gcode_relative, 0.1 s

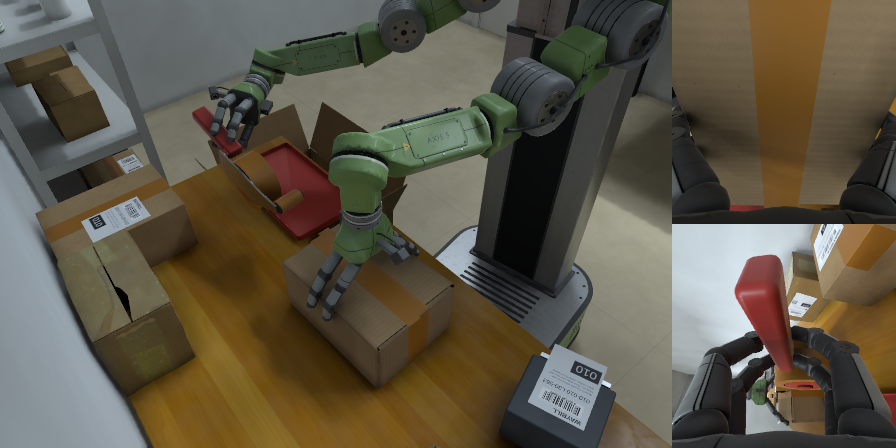R 584 -377 946, 89 44 -13, -2 -23 -97, 15, tips 18 -18 146, 18 13 145, -18 15 145, -18 -16 146. L 617 19 841, 0 0 -100, 99 -11 0, 126, tips 18 97 130, 18 -100 130, -18 -101 130, -18 100 130. Base. Camera 1046 422 1536, -49 -53 -69, -68 73 -7

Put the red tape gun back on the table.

T1 G91 G1 X0.0 Y0.0 Z0.0 A0.0 B0.0 C0.0 S0.4
